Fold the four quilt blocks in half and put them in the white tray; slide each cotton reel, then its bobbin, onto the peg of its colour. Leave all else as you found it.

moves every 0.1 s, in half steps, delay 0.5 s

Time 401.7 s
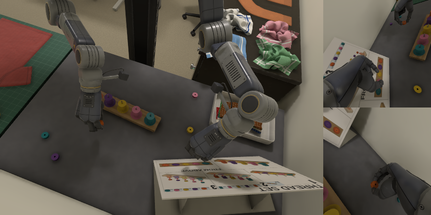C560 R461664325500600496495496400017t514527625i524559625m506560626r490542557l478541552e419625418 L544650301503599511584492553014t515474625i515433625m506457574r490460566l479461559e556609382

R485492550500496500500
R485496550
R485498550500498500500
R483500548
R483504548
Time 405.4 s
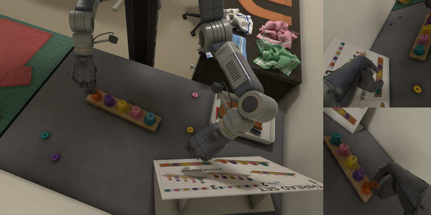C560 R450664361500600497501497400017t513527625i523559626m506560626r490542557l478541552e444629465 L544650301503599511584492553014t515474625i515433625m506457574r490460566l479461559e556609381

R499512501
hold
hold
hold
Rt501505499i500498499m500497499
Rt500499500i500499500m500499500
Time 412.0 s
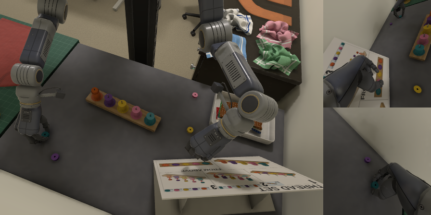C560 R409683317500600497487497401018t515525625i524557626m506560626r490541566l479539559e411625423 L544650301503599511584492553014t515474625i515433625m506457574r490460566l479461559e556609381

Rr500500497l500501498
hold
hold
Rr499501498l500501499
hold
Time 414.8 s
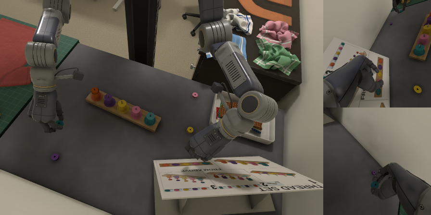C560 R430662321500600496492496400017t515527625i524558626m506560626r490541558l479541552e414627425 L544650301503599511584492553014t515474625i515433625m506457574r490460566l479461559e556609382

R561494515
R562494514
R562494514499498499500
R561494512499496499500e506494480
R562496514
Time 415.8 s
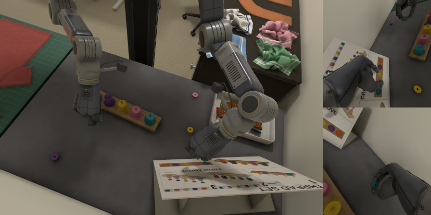C560 R463659327500600496497496400017t515527625i524558626m506560626r490541558l479541552e420627421 L544650301503599511584492553014t515474625i515433625m506457574r490460566l479461559e556609382

R558496512500496500500
R557498514
R558500512499496499500
R558502512499496499500
R557502514500496500500
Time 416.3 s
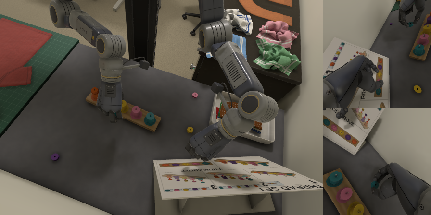C560 R480659331500600496499496400017t515527625i524558626m506560626r490541558l479541552e424625415 L544650301503599511584492553014t515474625i515433625m506457574r490460566l479461559e556609382

R557506514500496500500
R552510512e525486477
R540512511
R524510507
R511506506
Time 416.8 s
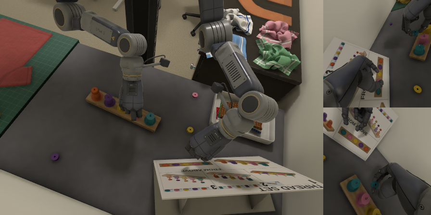C560 R498659334500600496503496400017t515527625i524558626m506560626r490541558l479541552e433622408 L544650301503599511584492553014t515474625i515433625m506457574r490460566l479461559e556609382

hold
hold
hold
hold
R499500501
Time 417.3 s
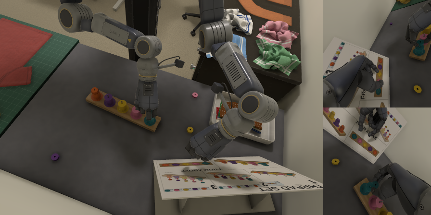C560 R507662336500600496504496400017t515527625i524558626m506560626r490541558l479541552e437619404 L544650301503599511584492553014t515474625i515433625m506457574r490460566l479461559e556609382

R497502503
R497504503
R497504503
R499504501
R499506501
R499506501
R499506504
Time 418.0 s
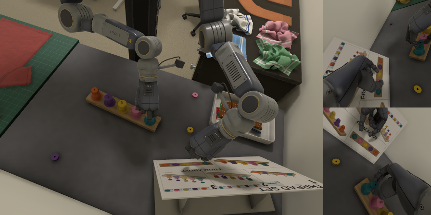C560 R507662336500600496504496400017t515527625i524558626m506560626r490541558l479541552e438620405 L544650301503599511584492553014t515474625i515433625m506457574r490460566l479461559e556609382

R497504503
R499504501
R499502501t502509498i499495498r500501499
hold
hold
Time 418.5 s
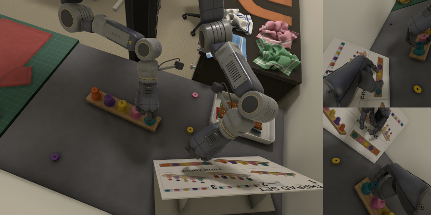C560 R507664336500600496504496400017t515527625i524558626m506560626r490541558l479541552e438620405 L544650301503599511584492553014t515474625i515433625m506457574r490460566l479461559e556609382

R499504501
R499510501
R497512503
R497510503
hold
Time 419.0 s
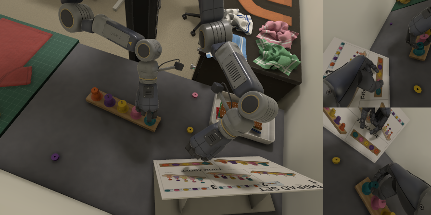C560 R507665336500600496504496400017t516526625i524558626m506560626r490542557l479541552e438620405 L544650301503599511584492553014t515474625i515433625m506457574r490460566l479461559e556609382

hold
hold
hold
Rt500507499i499496499
Rt500502500i500499500m500499500
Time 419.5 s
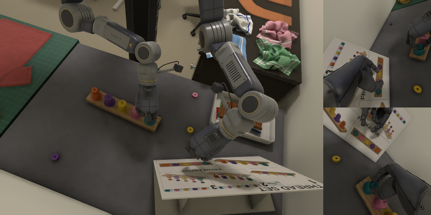C560 R507668336500600496504496400017t516526625i524558626m506560625r490542557l479541552e438620406 L544650301503599511584492553014t515474625i515433625m506457574r490460566l479461559e556609382

Rt500499500i500501500m500501500
Rt500498500i500502500m500502500
Rt500497500i500503500m500504500
Rt500496500i500504500m500505500
Rt500491500i500515500m500512500r500499504l500500502
Rt500495499i500513499l500499503
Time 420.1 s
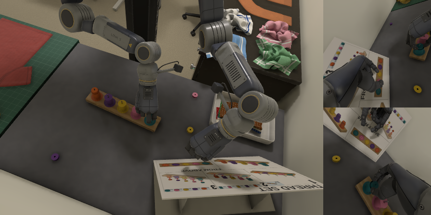C560 R507668336500600496504496400018t516526625i524558626m506560626r490542557l479541552e438620406 L544650301503599511584492553014t515474625i515433625m506457574r490460566l479461559e556609382

Rt500498499
Rt499502500i499503500r500500502
Rr500500502l500500502
Rr500500502
Rr500500502
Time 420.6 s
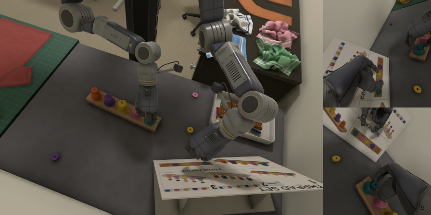C560 R507668336500600496504496400030t516521625i524565626m506567626r490542558l479541553e438620406 L544650301503599511584492553014t515474625i515433625m506457574r490460566l479461559e556609382

Rr500500502l500500502
Rr500500502
R500496503
R500482503r500499501l501500501
R496466501r500499501
R482462493
R465468487500504500500l500499501
R448480479500506500500
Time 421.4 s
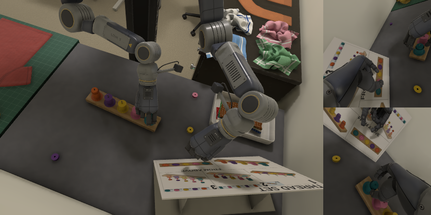C560 R507668336500600496504496400040t515520625i523574626m506574626r490541565l478540558e438620406 L544650301503599511584492553014t515474625i515433625m506457574r490460566l479461559e556609382

R438490475500506500500
R436496473500506500500
R439500473500506500500
R439500473500504500500e473500502
R438502475500504500500e472500503
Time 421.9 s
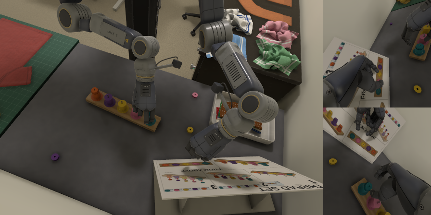C560 R504660334500600496503496400040t515520625i523574626m506574626r490540566l479539559e436620405 L544650301503599511584492553014t515474625i515433625m506457574r490460566l479461559e556609382

R436502473500506500500
R435504475500506500500
R433504474500504500500
R433504474500504500500
R435504472500504500500
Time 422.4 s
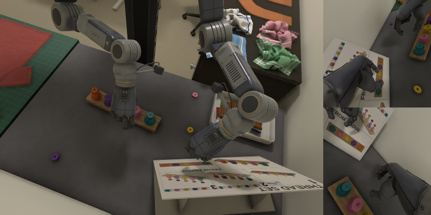C560 R487660327500600497498497400040t515520625i523574626m506574626r490540566l478539560e429621407 L544650301503599511584492553014t515474625i515433625m506457574r490460566l479461559e556609382

R436504473500504500500
R436506473497506500500
R436506473
R438508475500504500500
R440508475500504500500
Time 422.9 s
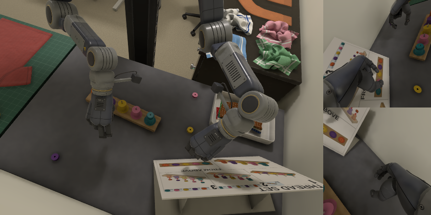C560 R468661318500600497493497400040t515520625i523574626m506574626r490540566l478539560e422622409 L544650301503599511584492553014t515474625i515433625m506457574r490460566l479461559e556609382

R440510475500504500500e482488487
R442510476500504500500e480486486
R443510478
R446512478499504501500
R448512479
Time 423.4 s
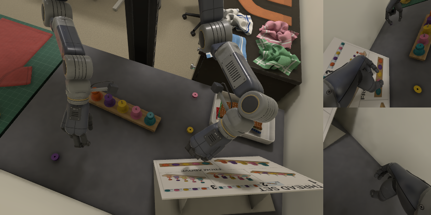C560 R453663311500600496489496401040t515520625i523574626m506574626r490540566l478539560e419621409 L544650301503599511584492553014t515474625i515433625m506457574r490460566l479461559e556609382

R450514479499502499500
R452522480499502499500
R453532482500502500500
R462542485500502500500
R476552490
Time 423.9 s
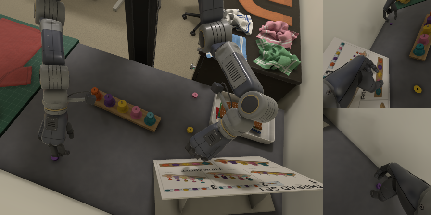C560 R437666304499600497486497401040t515520625i523574626m506574626r490540566l478539560e415618406 L544650301503599511584492553014t515474625i515433625m506457574r490460566l479461559e556609382

R489546497
R496532501
R500520503
R501510504
hold
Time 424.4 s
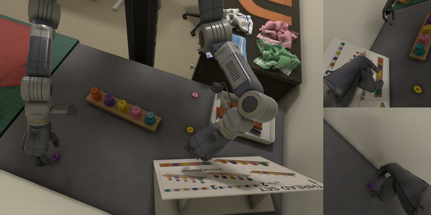C560 R425674298500600497484497401040t515520625i523574626m506574626r490540566l478539560e413615403 L544650301503599511584492553014t515474625i515433625m506457574r490460566l479461559e556609382

R499502504
hold
Rt501499500
Rt501505500i500495500m500495500
Rt501506500i500494500m500494500
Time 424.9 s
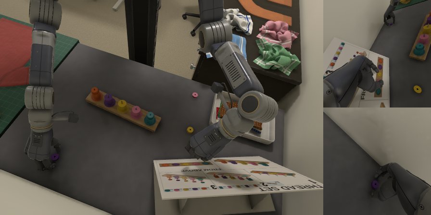C560 R423683297500600497484497401040t514520625i523574626m506574626r490540566l478539560e415614401 L544650301503599511584492553014t515474625i515433625m506457574r490460566l479461559e556609382

Ri500494500m500494500
Rt500507500i500494500m500494500
Rt500507499i500494499m500494499
Rt500508499i500493499m500494499
Rt500508499i500494500m500494500
hold
Rt500502499i500501500m501500500
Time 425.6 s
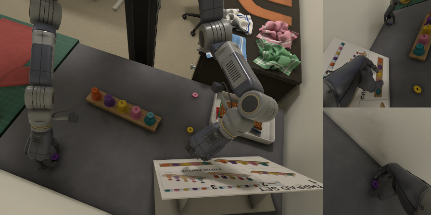C560 R423683298500600497484497401032t515522625i523569626m506568626r490540566l478539560e415614401 L544650301503599511584492553014t515474625i515433625m506457574r490460566l479461559e556609382

Rt501506499i500499499m500499499r500500499l501500499
Rt501510498i500497499m500497498r500500497l501500497
hold
Ri499496499m500496499r500500497l501500497
Ri499496499r500500497l501500497
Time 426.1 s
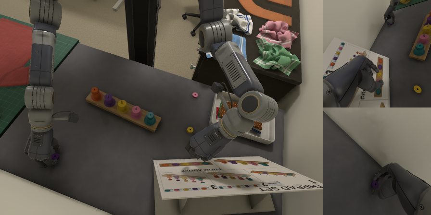C560 R423683298500600497484497401020t515526625i524561626m506561626r490540566l478539560e415614401 L544650301503599511584492553014t515474625i515433625m506457574r490460566l479461559e556609382

Rr500500497
Rr500500497l500500498
hold
hold
Rr500501499l500501499
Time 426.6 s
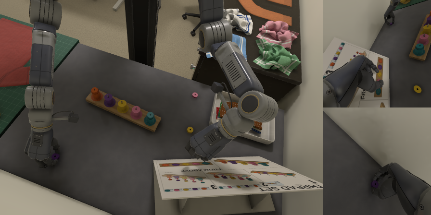C560 R423683298500600497484497401019t515527625i524561626m507561625r490540563l479539557e415614401 L544650301503599511584492553014t515474625i515433625m506457574r490460566l479461559e556609382

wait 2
R500498503r499501499l500501499
R500496503
R499492501
R499490501m499496498r500502499
R499488504
R499486504
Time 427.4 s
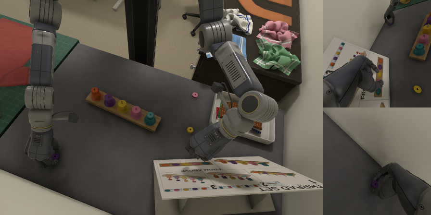C560 R423683298500600497484497401018t515527625i524561626m507561625r490540559l479540553e415614401 L544650301503599511584492553014t515474625i515433625m506457574r490460566l479461559e556609382

R500478503
R500468503
R503458508
R509450514
R516448524500498500500e487508516
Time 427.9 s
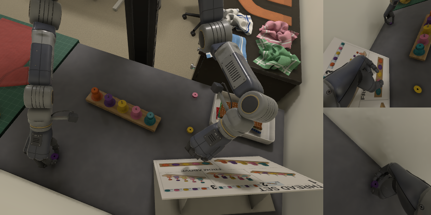C560 R423681297500600497484497401018t515528625i524561626m506560625r490542557l478541552e414615402 L544650301503599511584492553014t515474625i515433625m506457574r490460566l479461559e556609382

R521454535500496500500e489512523
R526466539500496500500
R527476541500496500500
R527482541500496500500
R529484542500496500500
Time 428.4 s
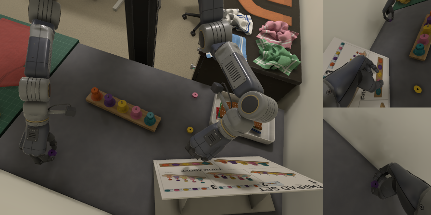C560 R424672299500600496484497401018t515528625i524561626m506560625r490543557l478541552e413616404 L544650301503599511584492553014t515474625i515433625m506457574r490460566l479461559e556609382

R530486544500496500500
R531488548501496499500
R533488549503494500500
R534490548501494501500
R534492551500496500500
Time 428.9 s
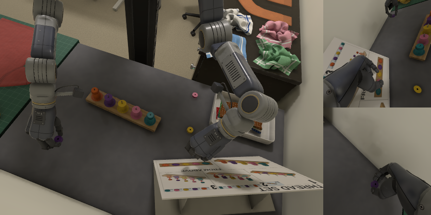C560 R431663309500600496487496401018t515528625i524561626m506560625r490543557l478541552e412621412 L544650301503599511584492553014t515474625i515433625m506457574r490460566l479461559e556609382

R534492551500496500500
R534492551500496500500
R534494551500496500500
R534496551500494500500
R534498551t499508498i499495499
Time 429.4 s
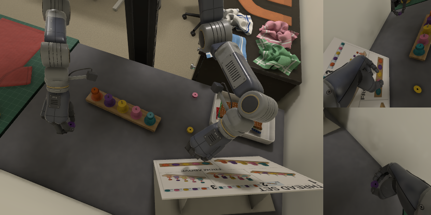C560 R440660321500600496492496400018t515528625i524561626m506560625r490543557l478541552e415626421 L544650301503599511584492553014t515474625i515433625m506457574r490460566l479461559e556609382

R533498549501496499500
R533500549501496499500
R533502549500496500500
R533506549500496500500
R531508548500496500500
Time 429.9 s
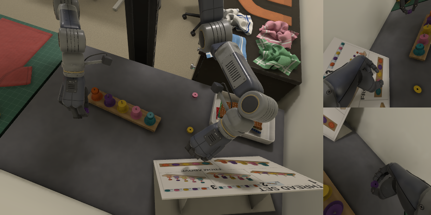C560 R450658335500600496496496400018t515528625i524561626m506560625r490543557l478541552e422631434 L544650301503599511584492553014t515474625i515433625m506457574r490460566l479461559e556609382

R529510545
R524510535500498500500
R516512524
R507508513
hold
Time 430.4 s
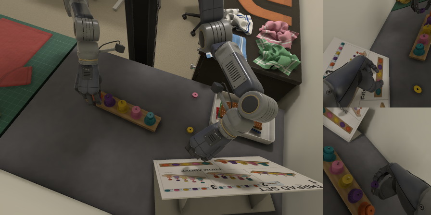C560 R459659347500600496499496400018t514527625i524560626m506560625r490543557l478541552e427632443 L544650301503599511584492553014t515474625i515433625m506457574r490460566l479461559e556609381

hold
hold
hold
R497500503
R497502503
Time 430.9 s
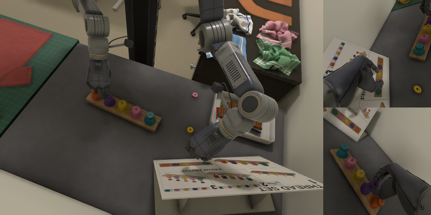C560 R464662355500600496501496400018t514527625i524560626m506560625r490543557l478541552e431632452 L544650301503599511584492553014t515474625i515433625m506457574r490460566l479461559e556609381

R499504504
R500504503
R499506501
R499506501
R497506503
R499506501
R500506503t501509498i499495498
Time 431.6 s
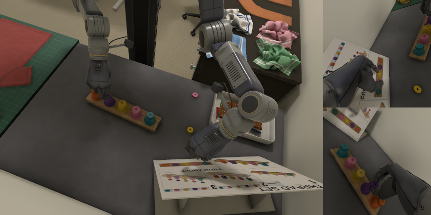C560 R464662355500600496501496400018t514527625i524560626m506560625r490543557l478541552e431632452 L544650301503599511584492553014t515474625i515433625m506457574r490460566l479461559e556609381

R500506503
hold
hold
hold
R499504501
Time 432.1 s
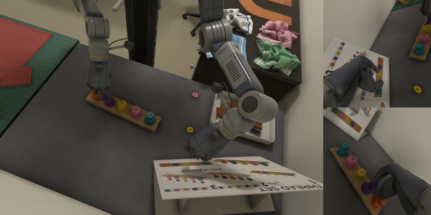C560 R464664355500600496501496400018t514527625i524560626m506560625r490543557l478541552e431632453 L544650301503599511584492553014t515474625i515433625m506457574r490460566l479461559e556609381

R499508501
R497510503
R497510503
R499508501
R499502501
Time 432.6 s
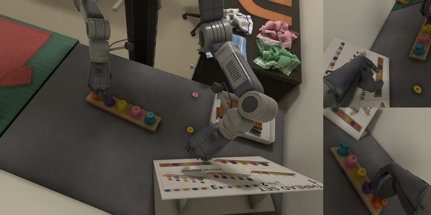C560 R465666355500600496501496400018t514527625i523560625m506560625r490543557l478541552e432632453 L544650301503599511584492553014t515474625i515433625m506457574r490460566l479461559e556609381

hold
hold
hold
Lt499504501i500494502m500500505
Lt499516502i500483503m499495523
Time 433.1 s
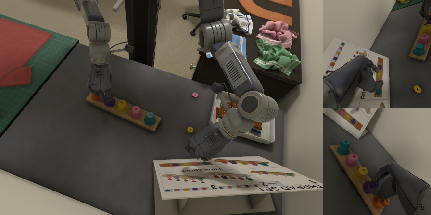C560 R464668355500600496501496400018t514527625i523560625m506560625r490543557l478541552e432632454 L544650301503599511584492553014t515474625i515433625m506457574r490460566l479461559e556609381

Lt500528501i503472501m498472544
Lt501530499i506472498m498449544
Lt501524496i506479496m500443526
Lt500513497i506489497m502468507
Lm502483499
hold
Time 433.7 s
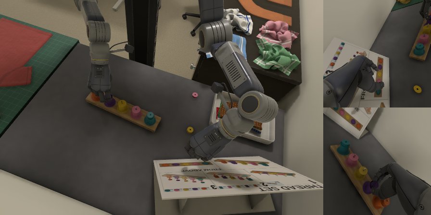C560 R464668355500600496501496400018t514527625i523560625m506560625r490543557l478541552e432632454 L544650301503599511584492553030t514483626i515421628m506455590r490460566l479461559e556609381

Rt501507499i499497499m500498500 Lt500493501i501502500m501503499
Rt500503500i500499500m500499500 Lt500489501i500511500m500512500
Rt500499500i500501500m500501500 Lt500486501m500513500
Rt500498500i500502500m500502500 Lt500488500i500507499m500513500
Rt500497500i500503500m500503500 Lt500488500i500508499m500512500
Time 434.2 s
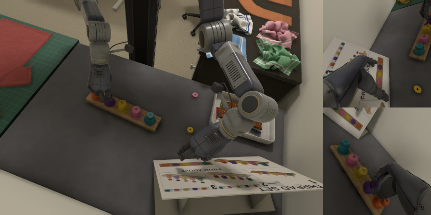C560 R464668355500600496501496400018t514527625i523560625m506560625r490543557l478541552e432632454 L544650301503599511584492553096t515512623i523397625m506396625r490460566l479461559e556609381

Rt500496500i500504500m500504500 Lt500487500i500512500m500512500
Rt500492500i500511500m500511500r500498503l500500502 Lt500487500i500512500m500512500
Rt501495500i500510500r500498504 Li500511500m500505500
Rr500499504l500499505 Lt500498500i500505500m500505500
Lt500498500i500504500
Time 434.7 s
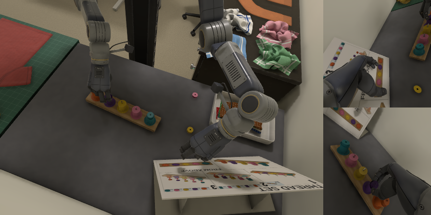C560 R464668355500600496501496400022t514525625i523562626m506562625r490543557l478541552e432632454 L544650301503599511584492553071t515496624i523408625m506411625r490460566l479461559e556609381

Rr500500502l500500503 Lt500496500i500503500m500503500
Rr500500502 Lt500499500i500502500
Rr500500502l501500501 Lt500493499i500504499m500504499
Rt500501500r500500502 Lt500501500i501500500m500500501
Rr500500502 Lt500501500i500499500m500499500
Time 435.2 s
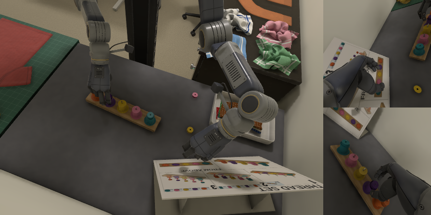C560 R464668355500600496501496400039t515519625i524573626m506573625r490541561l478540556e432632454 L544650301503599511584492553044t515483624i523424625m506424625r490460566l479461559e556609381

Rl500499501
Rr500499501 Li500499500
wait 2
R500486503 L500500517499496501500
R499472501 L503502531496492501500
R494460503500498500500 L506506545494490503500
R489454506500496500500 L507510552494488503500
R475456506500492500500 L509516554494484503500
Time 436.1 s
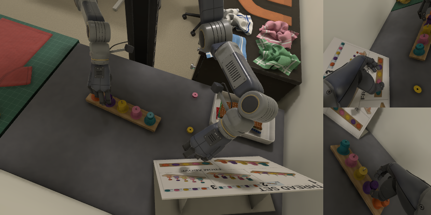C560 R464668355500600496501496400039t515519625i524574626m506573626r490540566l478539559e432632454 L544650301503599511584492553040t515480624i524426625m506426625r490460566l479461559e556609381

R460460506500488500500 L506520551493482501500
R453470507500488500500 L505524547493482501500
R452480509500488500500 L506530542493480501500
R449486509500486500500 L506536540493480501500
R448488510500484500500 L506542540493478501500
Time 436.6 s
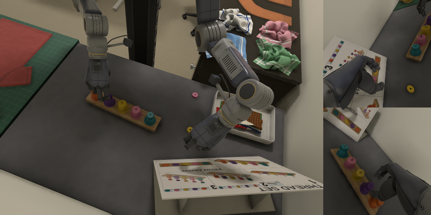C560 R463660355500600496502496400039t515519625i524574626m506573626r490540566l478539559e431632452 L545652309501600507580495560040t515480624i524426625m506426625r490460566l479461559e555618392

R445488510500484500500 L506544534496480501500
R445492510500486500500 L504546530497486500500
R445492510500486500500 L503548525499490499500
R446494512500484500500 L502550521500492500500
R446496512500484500500 L502552516500494500500
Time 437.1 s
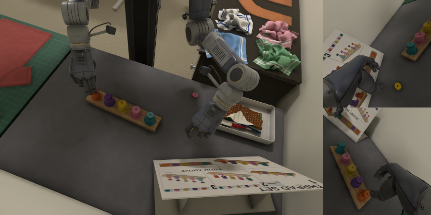C560 R452653357501600496514496401039t515519625i524574626m506573626r490540566l478539559e434632455 L547659321498600500568501573040t515480624i524426625m506426625r490460566l479461559e549628409

R446496512500484500500 L501550510
R446496512500484500500 L500538506
R449498512501486501500 L500528503
R459498510501488501500 L499518501
R472498509500490500500 L499510501
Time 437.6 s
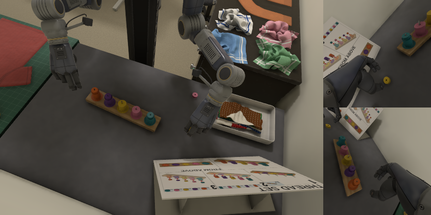C560 R436650360502600496530496405039t515519625i524574626m506573626r490540566l478539559e436632454 L548674329498600498557503582040t515480624i524426625m506426625r490460566l479461559e543632422

R486498506
R496500504
hold
hold
Lt500496500i500504500m500503500
